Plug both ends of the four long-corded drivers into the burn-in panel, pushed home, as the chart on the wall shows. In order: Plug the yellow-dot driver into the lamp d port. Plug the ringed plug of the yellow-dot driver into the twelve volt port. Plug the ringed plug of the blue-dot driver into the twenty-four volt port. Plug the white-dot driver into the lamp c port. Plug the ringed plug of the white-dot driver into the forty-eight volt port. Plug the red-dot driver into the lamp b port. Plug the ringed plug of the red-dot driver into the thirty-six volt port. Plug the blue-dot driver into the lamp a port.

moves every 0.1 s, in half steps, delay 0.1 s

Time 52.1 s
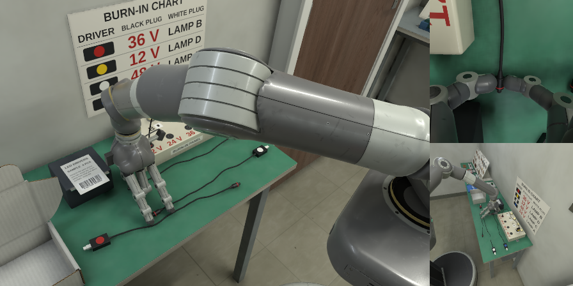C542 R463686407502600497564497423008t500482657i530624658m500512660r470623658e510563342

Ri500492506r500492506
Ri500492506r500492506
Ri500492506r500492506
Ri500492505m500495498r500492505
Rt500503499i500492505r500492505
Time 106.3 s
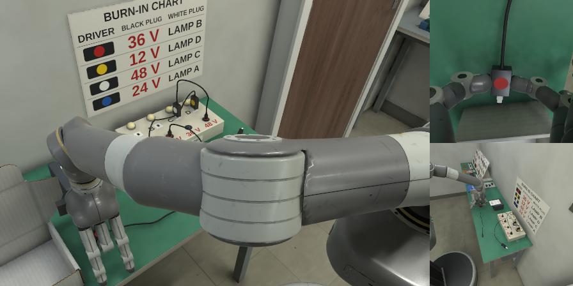C542 R451677365501600496555497416022t500476658i530604672m500521660r470602673e517564309

R514422556494484508500
R523436579490478509500
R527456592488472510500i500498500r500499500
R528476602487470512500
R529490606485468513500i500498501r500499500e486476610
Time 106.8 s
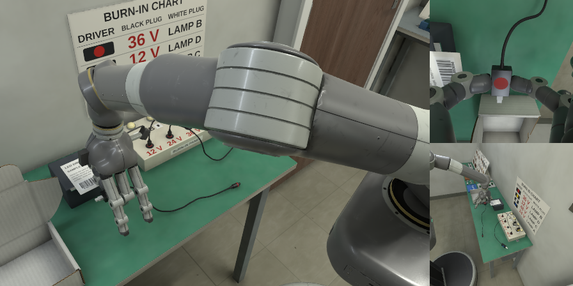C542 R457662386493599487573496431022t500476658i530601673m500521660r470600674e518548328

R531498608484468511500
R528502604484468509500
R528512602484470509500
R525524595484472509500
R517536564489482505500
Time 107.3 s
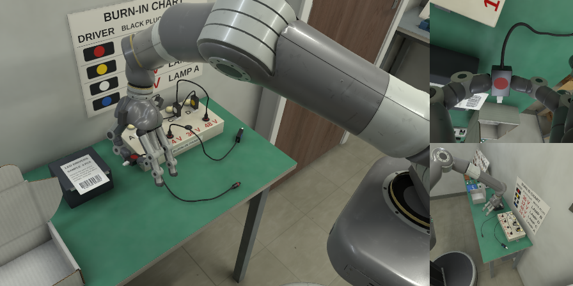C542 R465665414490595469590495457022t500476658i530600674m500521660r470600674e516550361

R510542533495490504500
R505528509
R501508502500500500500
hold
hold
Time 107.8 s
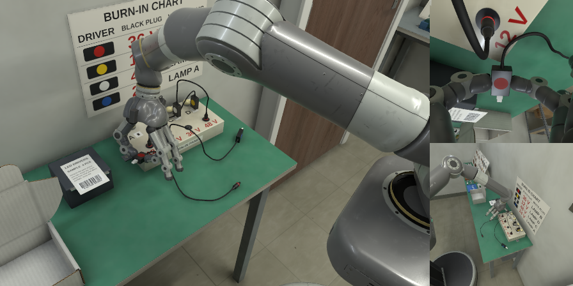C542 R467670418491594466592495461022t500476658i530600674m500521660r470600674e515554368

R499516496
R498532492
R498536494
R499530498
R503524503
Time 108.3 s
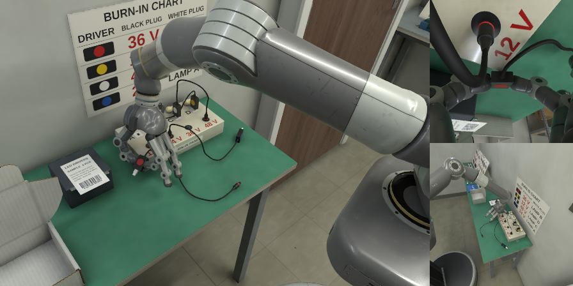C542 R466677417491594466592495461022t500476658i530600674m500521660r470600674e514559368

R504518507
R502508506
hold
R501500502
hold
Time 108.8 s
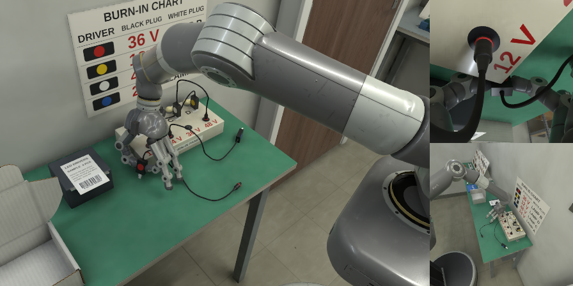C542 R467680418491594467592495461022t500476658i530600674m500521660r470600674e514560369

hold
hold
hold
hold
hold
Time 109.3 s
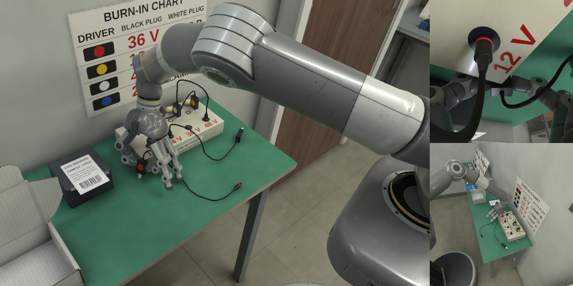C542 R467680418491594467592495461022t500476658i530600674m500521660r470600674e514560369

hold
hold
hold
hold
hold
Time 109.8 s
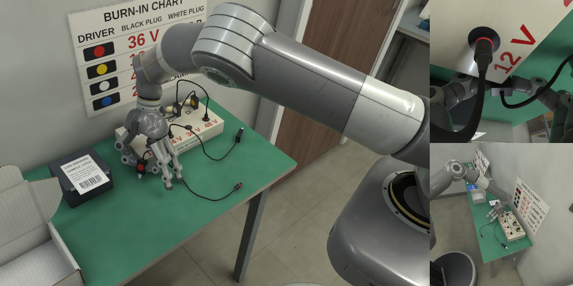C542 R467680418491594467592495461022t500476658i530600674m500521660r470600674e514560369

hold
hold
hold
hold
hold
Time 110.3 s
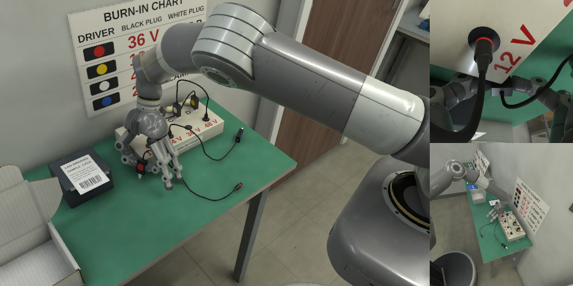C542 R467680418491594467592495461022t500476658i530600674m500521660r470600674e514560369

hold
hold
hold
hold
hold
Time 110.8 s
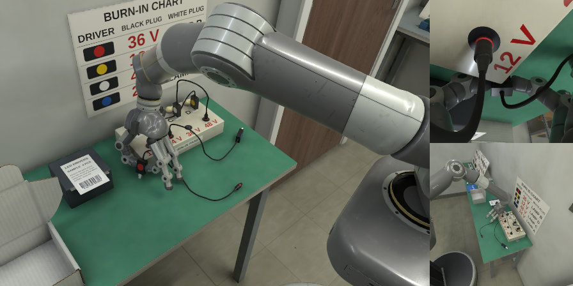C542 R467680418491594467592495461022t500476658i530600674m500521660r470600674e514560369

R499496498
R499490496t500506497i500502498m500490496r500503499
R498470494t500510495i500502499m500484492r500502499
R498446492t500512494i500499500m500481490r500499501
R501422496502502499500i500496502r500495502
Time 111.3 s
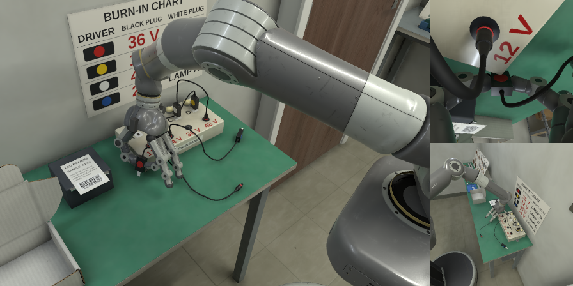C542 R466673417490594467592495461020t500476657i530601673m500520659r470602673e515555368

R506408505504504499500i500495503r500495503
R511402518508510498500i500496502r500495502
R517406530511516495500i500497501e518454470
R520426555516522491500
R521452579522526489500
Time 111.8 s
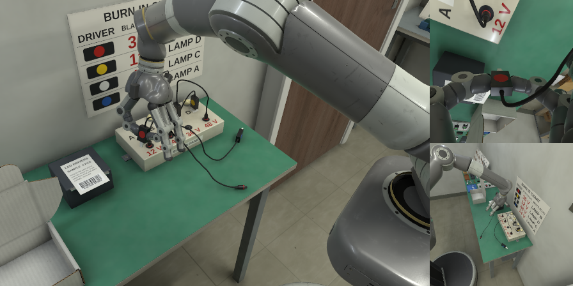C542 R470649424490597477586497449020t500477657i530595676m500520659r470595676e520542360

R520478596521528488500
R519494603521530488500
R519508603523530485500
R515520596521526486500
R507550569516518489500
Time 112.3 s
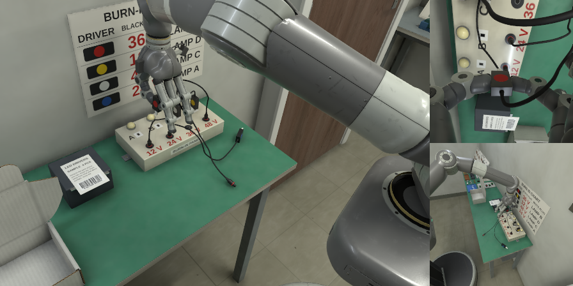C542 R476648451500600498569499428020t500477657i530595676m500520659r470595676e516552366

R501578539509510495500
R498578515506504498500
R497560505
R498532501
R500512500501500502500
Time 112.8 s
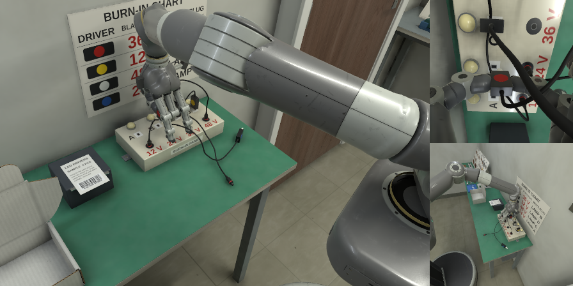C542 R476664457503600502565500424020t500477657i530595676m500520659r470595676e513564370

hold
hold
hold
R490502507495500497500
R483504513490500495500
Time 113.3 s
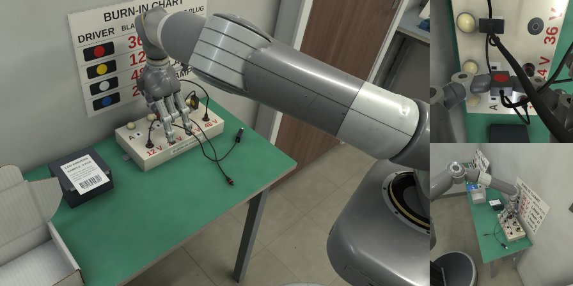C542 R475664457503600501565499424020t500477657i530595676m500520659r470595676e513565372

R489508512492500494500
R497508503
R499506498
R500510500
R501512502
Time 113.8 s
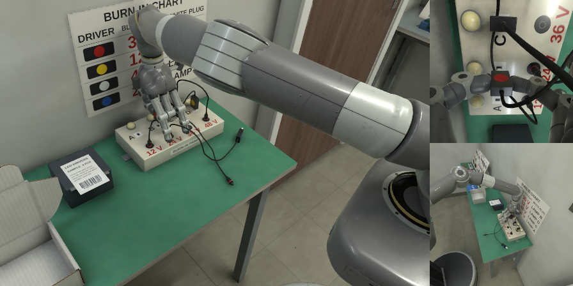C542 R473666459506600497565494424020t500477657i530595676m500520659r470595676e514569377

R500512500
R502512499
R502514499
R502518499
R500520500
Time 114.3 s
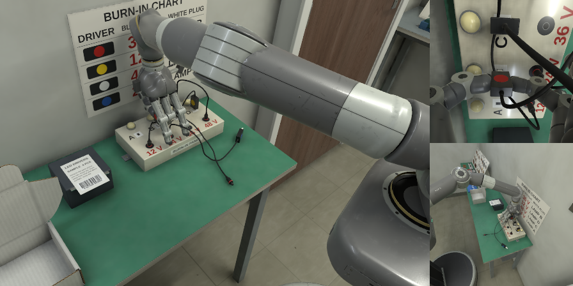C542 R473668459505600498565495424020t500477657i530595676m500519658r470595676e514570377

hold
hold
R502510499
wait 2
R502504499
R502498499
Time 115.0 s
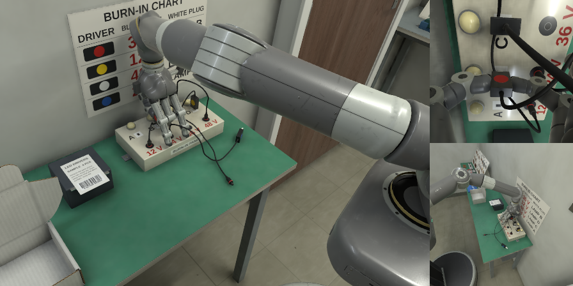C542 R473669459505600498565495424020t500477657i530595676m500520658r470595676e514570377

R500494500
R500492500
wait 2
R500496500t500509496m500486494
R500500500t500503499m500495498
Rt500499500m500501500
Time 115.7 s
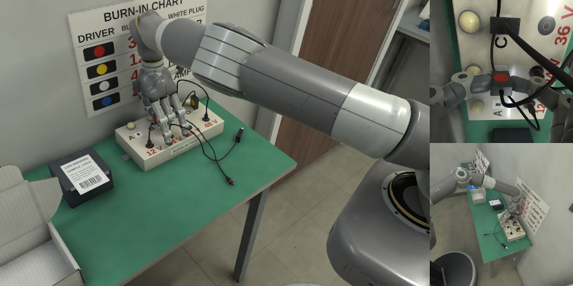C542 R473669459506600498565494424020t500476658i530595676m500520659r470595676e514570377

Rt500498500m500502500
Rt500497499m500503499
R502496499t500496500m500503500
R502474499t500494500i500514493m500506500r500514493
R500450500t500496500i500520489r500520489
R500426500501500502500i500517490r500520488
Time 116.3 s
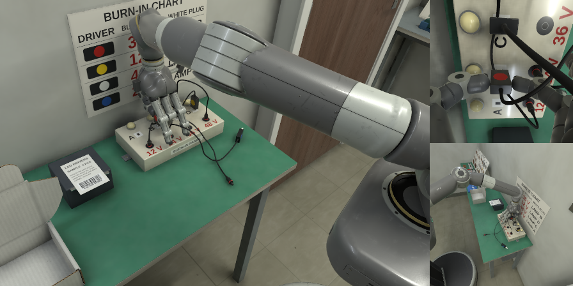C542 R474665459505600498565495424032t500471657i530602673m500526660r470602673e514566376

R500412500501500504500i500515489r500516489
R500404500501500504500i500512491r500511491
R502404499501500504500t500500501r500507494
R502404499501500504500i500505496r500503497
R500410500r500505496e514464492
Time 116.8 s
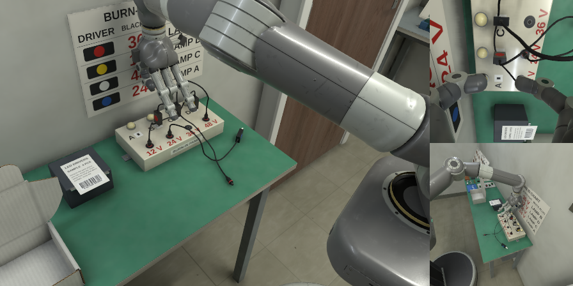C542 R474640459501600499565499424036t500469658i530624658m500528660r470620661e518551373

R500428500501500502500
R498450501501500502500
R500472500r500501499
hold
hold
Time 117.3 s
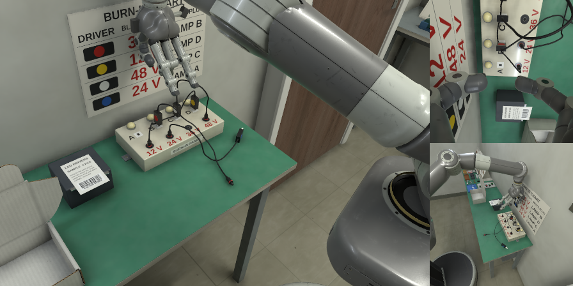C542 R474625458500600500565500424036t500469658i530624657m500528660r470625657e520546372

hold
R522500481500490500500t500504500m500496501
R545500460500478500500t500505500
R564498440500470500500m500495501
R577502430500464500500t500504500m500495500
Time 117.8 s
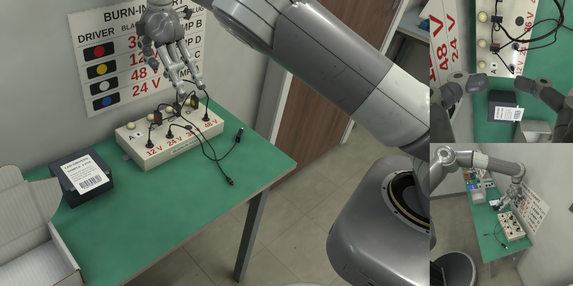C542 R480625453499600500573501432029t500473658i530624657m500525660r470625657e523538362

R583506426499460498500
R583508426499458498500t500503500
R582520430499454496500t500500499m500497499
R580538437499450496500t500503497i500496503m500491496r500496503
R574558445499446496500t500500499i500500499m500497499r500499500
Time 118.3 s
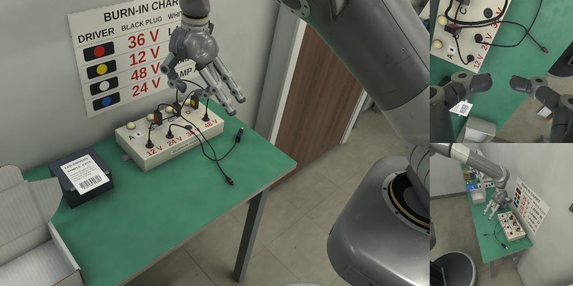C542 R502629433499600500594501467021t500476658i530624657m500520660r470624657e536519348

R568572453499442496500t500501501i500501499m500502501r500501499
R560582464501440496500t500500501
R556588469501442496500
R552592472501444496500
R549594475501448498500
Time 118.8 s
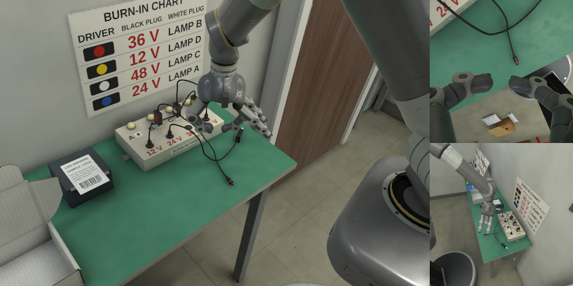C542 R519651422502600500598498522020t500477658i530625657m500520660r470625657e539516352

R540596480499458498500
R531594485500470500500
R522580489500484500500
R515560494502492499500
R505530496
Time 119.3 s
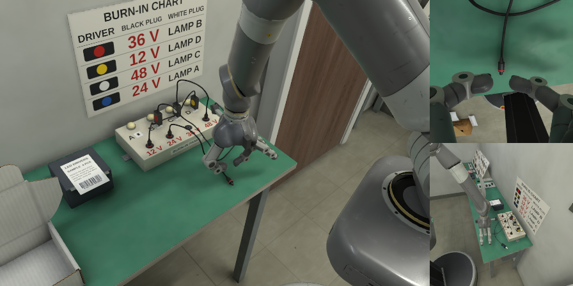C542 R528676417503600501586497550020t500477658i530625657m500520660r470625657e534524365

R501508498501500502500
hold
hold
R499520502
R499540502
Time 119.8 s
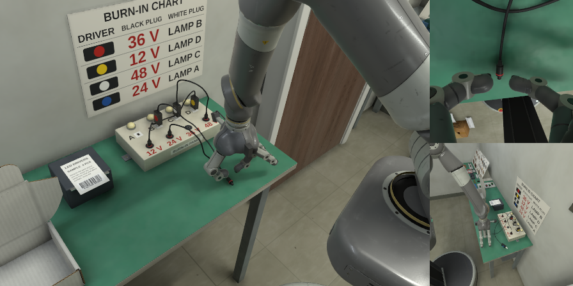C542 R528678417503600502586497551020t500477658i530625657m500520660r470625657e533525367

R499542502
R498532501
R500518500
hold
Rt500500501
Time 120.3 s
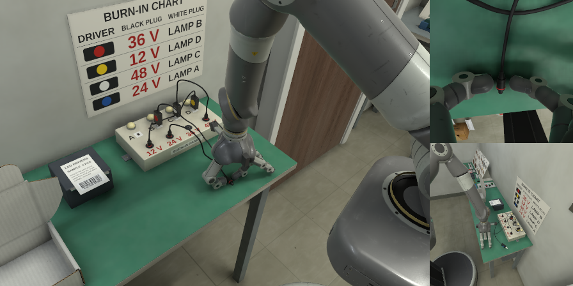C542 R528687417503600502586497551020t500477657i530625657m500520660r470625657e531530371

R502502499t500504501m500496500
Rt500505501m500495500
Rm500495500
Rt500503501m500495500
Rt500503501m500495500
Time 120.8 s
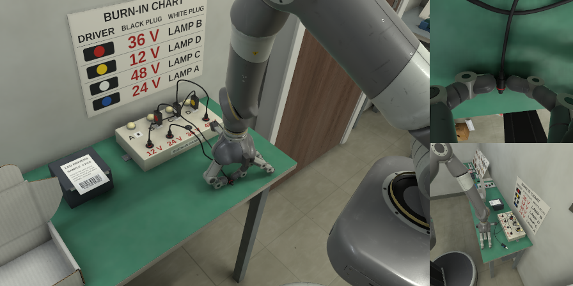C542 R528687417502600502586497551011t500481657i530625657m500516660r470625657e531529371

Rm500495500
Rt500499500m500499499
Rt500500499i500497503m500497498r500497503
Rt500501499i500493506m500496497r500493506
Rt500503499i500493506m500495498r500493506
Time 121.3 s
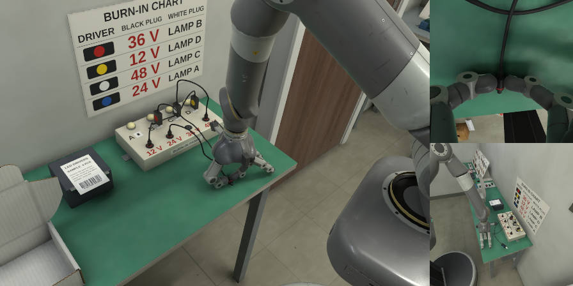C542 R528687417502600502586497551008t500482657i530624658m500513660r470624658e531529371

Ri500492506r500492506
Ri500492506r500492506
Ri500492506r500492506
Ri500492505r500492505
Ri500492505r500492505
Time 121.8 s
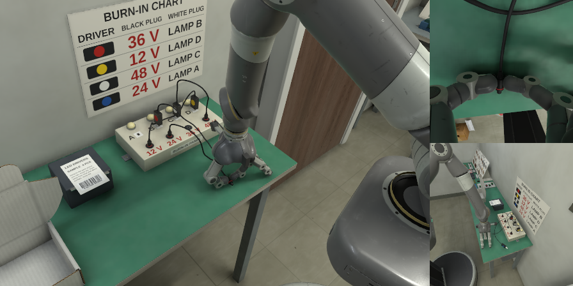C542 R528687417503600502586496551007t500482657i530615665m500512660r470615665e531530371

Ri500492505r500492505
R498504499t500503499i500492505r500492505
R498502499
R498496499i500492505r500492505
R497490497t500502500i500492505r500492505
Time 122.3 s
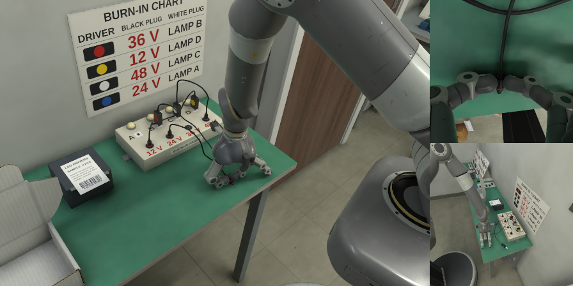C542 R528686418504600503586495551006t500483657i530611667m500512660r470611667e530530370

R498484499i500495503r500494503
R498478501i500498501m500497499r500498501
R494460500498500501500i500502499r500502499
R485440500498502499500
R471420500495504497500i500503498r500503498
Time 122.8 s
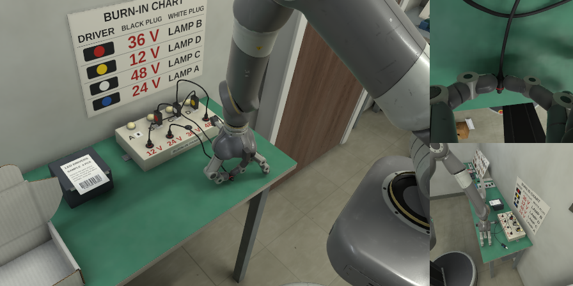C542 R527679417503600501586497551007t500483658i530606670m500513660r470606670e533524364

R456410498493506496500
R437418491491508492500i500502499r500502499
R420434482489510491500i500502499
R406460471487510491500
R397482469485512490500r500501500
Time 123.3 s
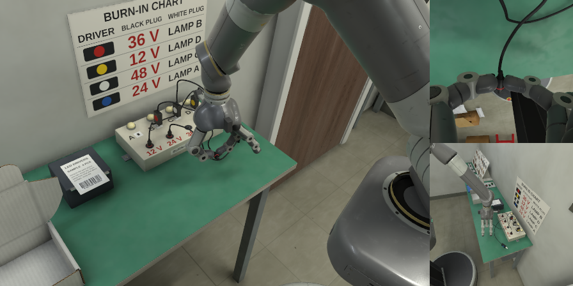C542 R511658414507600494589496545007t500483658i530610669m500513660r470609668e533522353

R393496477485514490500
R390500493483514490500
R396502514483512492500r500502499
R403508532484512494500
R416532539486510496500r500503497
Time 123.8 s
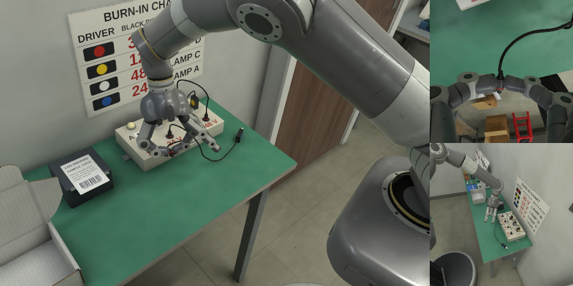C542 R482657413515596478594493534007t500483658i530610669m500513660r470612667e521541362

R431558535489508499500r500504497
R459566522492506500500
R484560509
R496536501
R500514500
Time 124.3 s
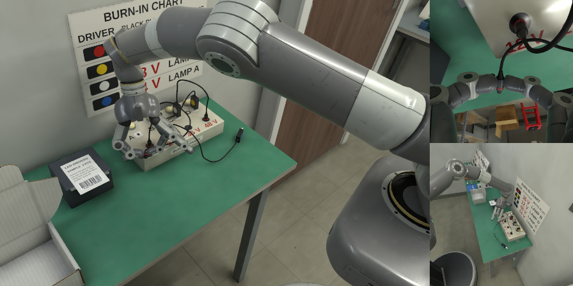C542 R470670419516594470595493530007t500483658i530610669m500513660r470616665e515559373

hold
R500500500
hold
hold
R502516499
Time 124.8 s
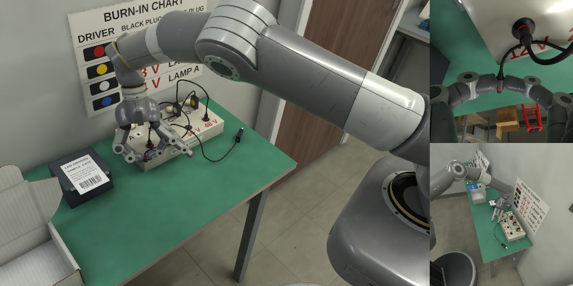C542 R470671419515594470595494529007t500483658i530610668m500513660r470616664e515559373

R502530499
R501534502
R499526502
R501520504e495518497
R498514507e497516497
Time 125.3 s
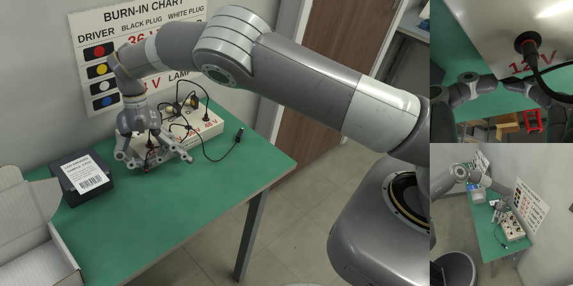C542 R470678419515594470595494529005t500483658i530610668m500512660r470616664e514564374

R496508509e499512504
R497504511e503506510
R497500511m500496498
hold
hold
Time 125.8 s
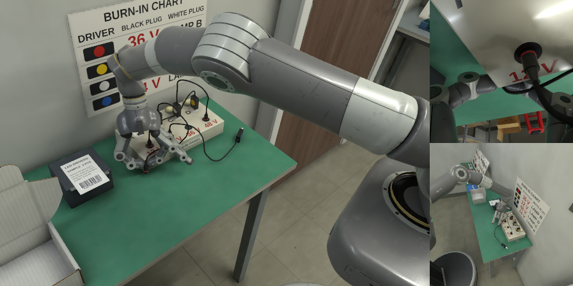C542 R469679420515594470596493528005t500483658i530610668m500512660r470616664e514566375

Rt500503499i500502499m500495498r500501499
Rt500506497i500500499m500489494r500500499
R500500506t500507496i500497501m500487493r500499501
R501498502t500508496i500496502r500499501
R504488491i500496502m500486492
R505474482t500509495i500496503m500485491r500499500
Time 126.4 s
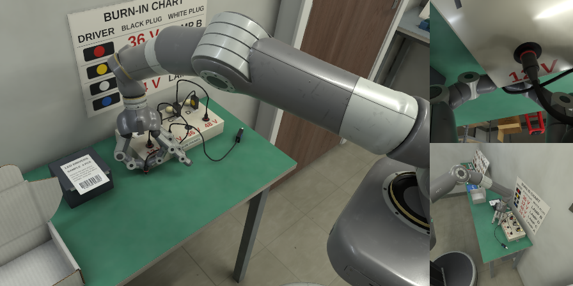C542 R470679420515594470596494528005t500483658i530607669m500511660r470613667e514564374

R505446482500498500500t500510494i500496503m500484491
R505420490t500511494i500496503r500498501
R510400497502502499500t500511493i500496502m500483490r500494504
R515396502502506501500t500512493i500496502m500482489r500492505
R533408522505514503500
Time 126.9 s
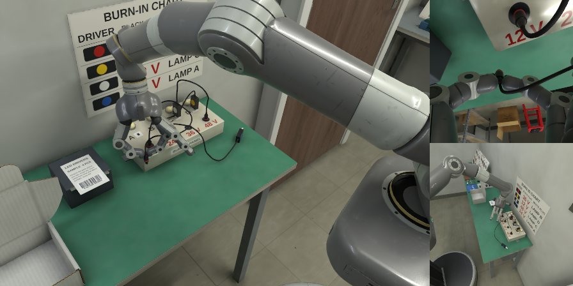C542 R471660417514595472596494527004t500483659i530601673m500511660r470609669e518547368

R552428543509522504500t500513492i500497501m500481488r500495503
R568454561512526505500i500496502m500480488r500495503
R573476572512528505500
R570490582513530502500
R560496591513528502500e508496519
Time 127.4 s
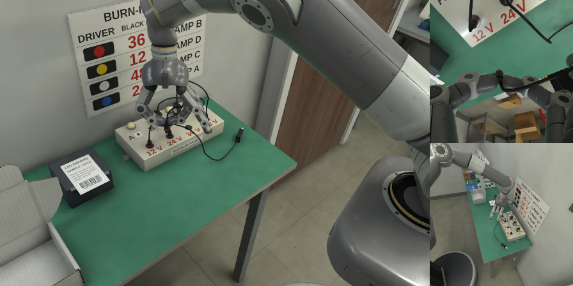C542 R488646432503598479600498504004t500483659i530596676m500511660r470601674e526534368

R539500597513524502500
R518512599511520503500
R505542582509514502500
R498570557506510500500t500514492i500499500r500499500
R494572529
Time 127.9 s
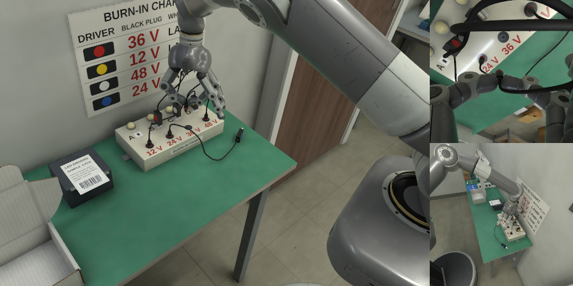C542 R495652456498599488599500485004t500483659i530596676m500510661r470600675e524544380

R493560510
R496532501r500497501
R498510499
hold
Rt500514491r500498501
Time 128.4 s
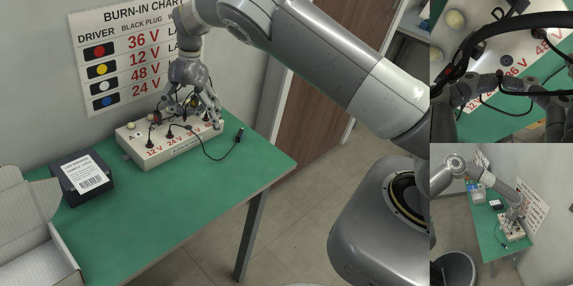C542 R494662459498599489599500484004t500483659i530595676m500511661r470596676e523549382

R500502500502500499500
R506508498510500497500
R510514497515500496500
R512518497519500494500
R513518500519500494500
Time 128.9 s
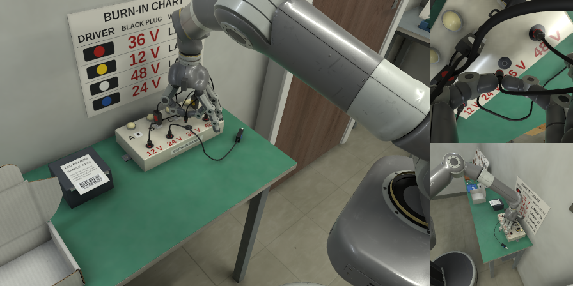C542 R495664459500600497599499484004t500483659i530595676m500511661r470595676e520549376

R508514500
R504510499503500497500
R502510499
R499508498
R499506498
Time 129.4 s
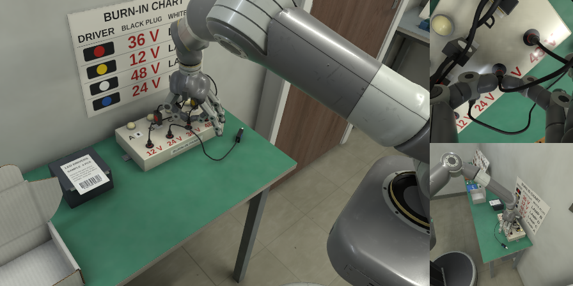C542 R497667459503600504599498484004t500483659i530595676m500511661r470595676e519550373

R499508498
R500512500
R500516500
R500518500
R500522500500500500500
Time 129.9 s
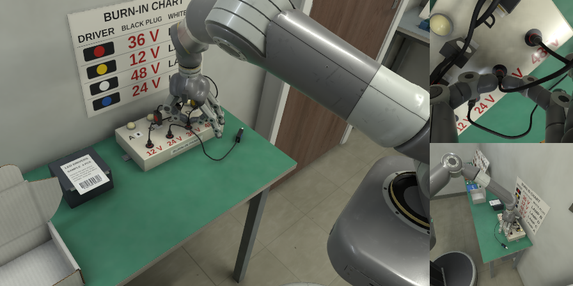C542 R497669459503600505599498484004t500483659i530595676m500511661r470595676e518551373

R502526499
R501528498
R501522498
hold
hold
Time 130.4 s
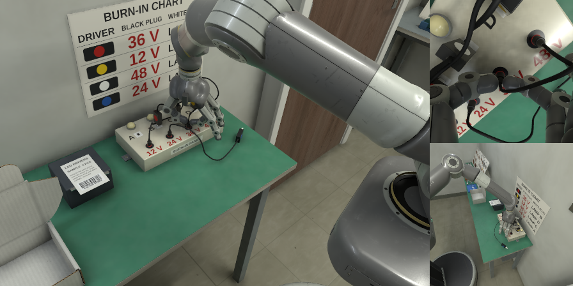C542 R497671459502600505599499484005t500484658i530595676m500512660r470595676e518552374

R501510498
R501502498
R501498498
R501494498
hold
hold
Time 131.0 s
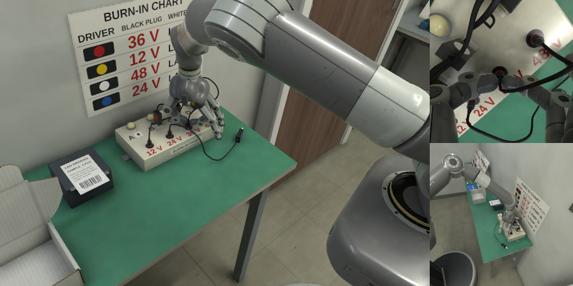C542 R497670459503600505599498484004t500484659i530595676m500511661r470595676e518551373

R500498500
R500502500t500509494i500508497m500486490r500508496
Rt500500497i500517491m500499496r500517491
Rt500494499i500522487m500509499r500522486
R500500500t500493499i500517489m500510499r500520486
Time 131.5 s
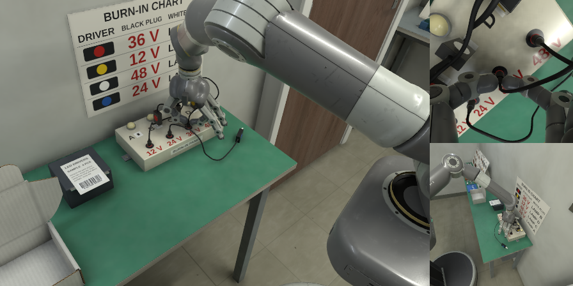C542 R497670459503600505599498484006t500483658i530610669m500512659r470609669e518551373

R500494500t500493500i500514489m500510500r500514489
R500474500t500495500i500509492m500504500r500509493
R500450500t500496500i500505496r500505496
R502424499498500501500i500505496
R502408499496500501500t500500501
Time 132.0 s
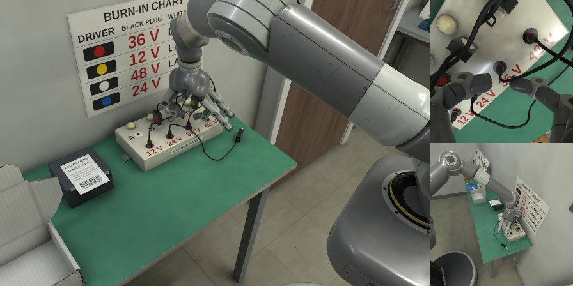C542 R497660458502600504599499484022t500475657i530623658m500521660r470625657e521545372

R500400500496500501500t500502500
R500400500496500501500
R500402500497500503500t500502500
R502406499496500501500e523464493
R502422499496500501500
